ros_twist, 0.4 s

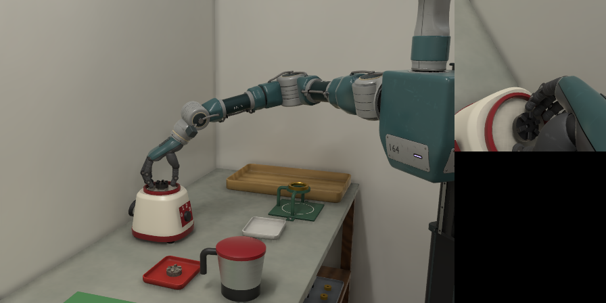R 534 -516 156, -1 -1 -100, 98 -19 -1, 48, tips 15 15 124, 21 78 125, 4 78 125, -13 78 121, -28 81 110. Base. Camera 795 840 579, -32 -92 -23, -95 33 0

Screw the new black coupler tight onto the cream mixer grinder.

twist: {linear: {x: 0.001, y: 0.000, z: 0.000}, angular: {x: 0.00, y: 0.00, z: -0.06}}
gripper: {position: 0.030}
thumb: {thumb_x: 0.001, thumb_y: 0.028, thumb_z: 0.000}
index: {index_x: 0.000, index_y: -0.027, index_z: 0.000}
middle: {middle_x: 0.000, middle_y: -0.026, middle_z: 0.000}
ring: {ring_x: 0.000, ring_y: -0.027, ring_z: 0.000}
little: {little_x: 0.000, little_y: -0.024, little_z: 0.000}
cmd_vel: {linear: {x: 0.000, y: 0.000}, angular: {z: 0.000}}
